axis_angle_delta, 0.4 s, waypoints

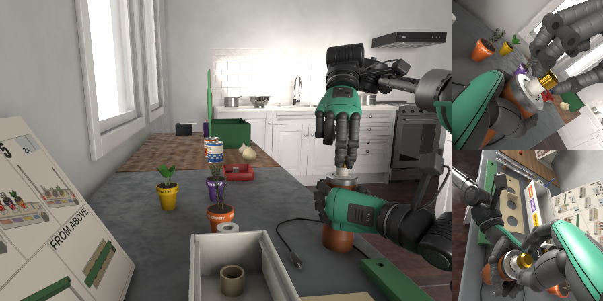R 435 -103 175, 4 3 -100, 42 91 5, 34, tips 15 23 124, 24 71 125, 7 71 125, -10 40 65, -22 39 58. L 431 -146 105, -17 -98 -4, -98 17 -1, 9, tips 16 -34 122, 22 -61 124, 4 -53 123, -12 -59 122, -27 -63 108. Base. Camera 683 412 299, -6 -98 -20, -100 6 -1

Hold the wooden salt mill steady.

right position: 0.1 -0.1 -0.1; rotation: 0.00 0.02 1.00 52.9; gripper: 3.4; thumb: 0.0 0.0 0.0; index: 0.0 0.0 0.0; middle: 0.0 0.0 0.0; ring: 0.0 0.0 0.0; little: 0.0 0.0 0.2
left position: 0.0 0.0 -0.1; rotation: -0.43 0.89 -0.15 0.5; gripper: 0.0; thumb: 0.0 -1.5 -0.4; index: 0.0 0.6 -0.1; middle: 0.0 0.0 0.0; ring: 0.0 -0.1 0.0; little: 0.0 0.3 0.0
base: 0.0 0.0 0.0
